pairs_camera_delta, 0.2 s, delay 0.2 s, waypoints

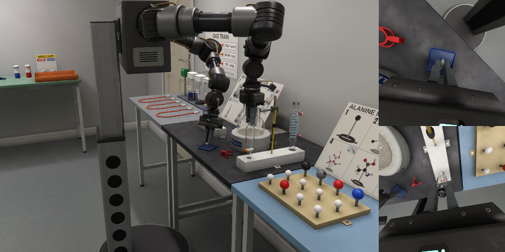R 245 -21 1382, 1 95 30, 39 27 -88, 20. L 88 76 1660, -15 98 10, -78 -18 59, 11. Base. Camera 601, -1 -95 -30

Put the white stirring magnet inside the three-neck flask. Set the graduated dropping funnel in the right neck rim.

R: position x=+0 y=+1 z=+0 rotation rx=-0.2 ry=+0.5 rz=+0.3 grip=-6 | L: position x=+20 y=-56 z=-16 rotation rx=+0.6 ry=-7.5 rz=-2.6 grip=-3 | base forward=+0 left=+0 turn_left=+0.0
